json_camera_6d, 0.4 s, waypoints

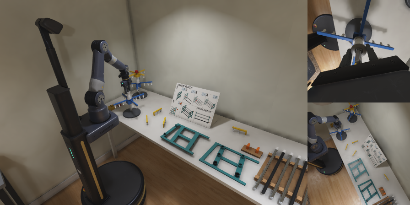R -240 -101 1730, 9 87 48, 45 -47 76, 44. Base. Camera 960, -10 -87 -48
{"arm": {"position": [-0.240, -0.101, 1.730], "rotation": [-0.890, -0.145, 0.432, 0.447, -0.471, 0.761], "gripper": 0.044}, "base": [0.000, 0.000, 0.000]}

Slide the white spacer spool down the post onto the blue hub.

{"arm": {"position": [-0.240, -0.099, 1.732], "rotation": [-0.890, -0.145, 0.432, 0.447, -0.471, 0.761], "gripper": 0.057}, "base": [0.000, 0.000, 0.000]}
